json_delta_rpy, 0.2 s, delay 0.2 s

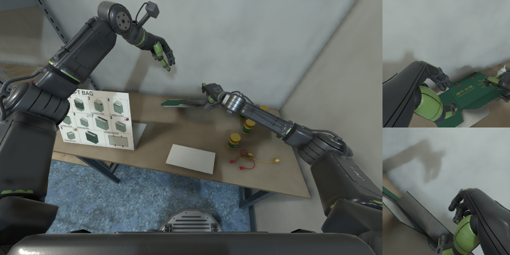R 659 -73 974, 50 26 -82, 76 31 57, 30, tips 14 16 107, 16 78 108, 6 44 75, -10 40 66, -21 39 59. L 644 90 1154, -1 -41 -91, -98 18 -7, 31, tips 15 -24 124, 24 -70 126, 6 -70 125, -10 -40 66, -22 -39 60. Base. Head 0 50. Camera 102 0 1394, 64 0 -77, 0 -100 0

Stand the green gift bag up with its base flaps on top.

{"right": {"position": {"x": 21.3, "y": -1.1, "z": 21.8}, "rotation": {"roll": 0.5, "pitch": -0.4, "yaw": 0.0}}}
